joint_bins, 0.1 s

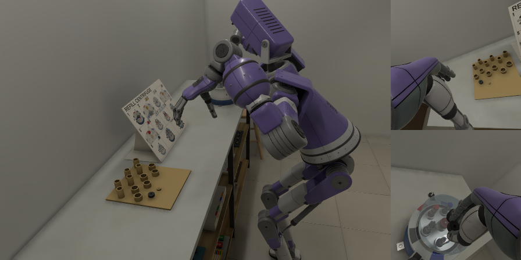R joints -12 83 66 102 62 -89 47, 426 -569 235, 0 1 -100, 69 -72 -1, 18, tips 15 29 124, 24 61 126, 6 62 126, -10 43 56. L joints 140 97 -58 129 90 -108 49, 330 400 340, 0 0 -100, -92 -39 0, 96, tips 15 12 123, 21 -106 124, 4 -106 125, -13 -107 122. Torso joints 370. Base. Camera 62 1223 731, 28 -85 -45, -96 -28 -7

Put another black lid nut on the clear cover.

130 125 128 114 130 136 109 7 128 128 128 128 128 128 128 128 128 128 128 128 128 128 128 128 128 128 128 255 128 128 128 128 128 128 128 128 128 128 128 128 128 128 128 128
